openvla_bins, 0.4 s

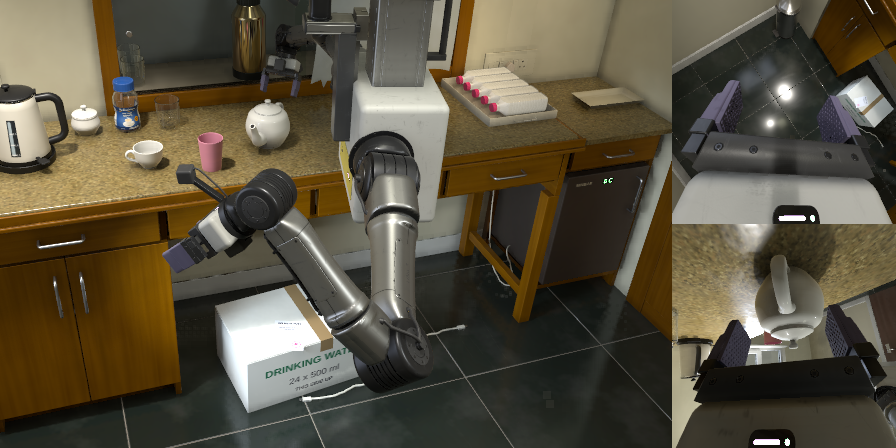R -184 -432 2440, -20 98 5, 95 20 -22, 94. L -230 32 1210, -74 40 55, 36 -46 81, 94. Base. Camera 1130, 5 -83 -55

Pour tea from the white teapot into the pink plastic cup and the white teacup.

125 173 149 137 130 126 117 128 128 128 128 128 128 255 128 128 128
